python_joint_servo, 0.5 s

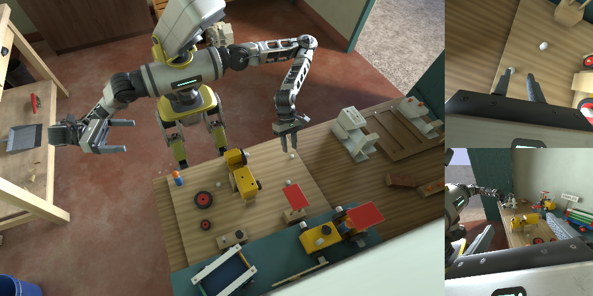R joints -15 47 53 132 -42 76 -50, 276 -247 308, 32 94 -7, 93 -30 21, 110. L joints 24 86 -32 135 -123 65 60, 399 316 86, 53 -2 -85, 9 -99 8, 34. Torso joints 369. Base. Camera 809 -86 918, -52 15 -84, 34 94 -5
right.servo_j([-0.268, 0.814, 0.924, 2.310, -0.728, 1.326, -0.878])
right.gripper.move(0.110)
left.servo_j([0.425, 1.494, -0.562, 2.357, -2.144, 1.142, 1.041])
left.gripper.move(0.034)
torso.move(0.369)
base.move(0.000, 0.000, 0.000)

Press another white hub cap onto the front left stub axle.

left.servo_j([0.401, 1.496, -0.586, 2.358, -2.255, 1.146, 1.029])
